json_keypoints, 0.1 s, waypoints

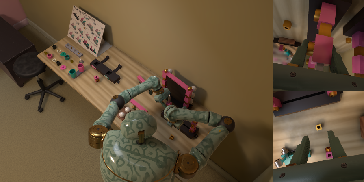R 381 -114 213, 23 -10 -97, -39 -92 0, 39. L 553 -30 131, -26 -62 -74, 92 -40 1, 41. Base. Camera -411 -201 1641, 54 23 -81, 35 -94 -3
{"right": {"points": [354.1, -101.8, 328.7, 392.9, -87.0, 212.4, 369.9, -141.0, 212.6]}, "left": {"points": [584.1, 44.6, 220.2, 580.6, -41.7, 131.5, 524.8, -17.7, 131.1]}, "base": [0.0, 0.0, 0.000]}

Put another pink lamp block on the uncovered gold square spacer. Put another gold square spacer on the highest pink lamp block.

{"right": {"points": [355.0, -102.1, 327.9, 393.6, -87.2, 211.5, 370.7, -141.3, 211.8]}, "left": {"points": [585.9, 45.0, 220.4, 589.9, -44.2, 131.5, 519.3, -13.9, 131.1]}, "base": [-0.7, 0.2, 0.001]}
